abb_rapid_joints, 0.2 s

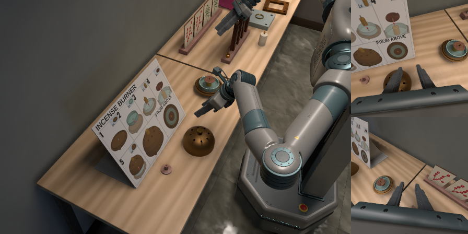R joints 117 51 -122 140 -130 52 85, 557 -154 1009, 58 33 -74, 40 -91 -9, 39. L joints 66 71 -73 141 -126 73 56, 518 299 925, 52 -14 -84, -27 -96 0, 50. Torso joints 680. Camera 370 1192 1867, 19 -65 -74, -95 -30 3
T_ROB_R: MoveAbsJ [117.3,50.6,-122.2,140.1,-130.5,52.0,84.6], vmax, fine, tool0;
T_ROB_R: g_MoveTo 38.7;
T_ROB_L: MoveAbsJ [66.4,71.5,-73.1,140.8,-125.7,72.8,56.3], vmax, fine, tool0;
T_ROB_L: g_MoveTo 49.6;
Set_torso [679.9];

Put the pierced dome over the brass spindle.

T_ROB_R: MoveAbsJ [117.2,50.6,-122.2,140.0,-130.5,52.0,84.7], vmax, fine, tool0;
T_ROB_L: MoveAbsJ [64.5,81.7,-72.5,139.8,-121.4,63.9,46.9], vmax, fine, tool0;
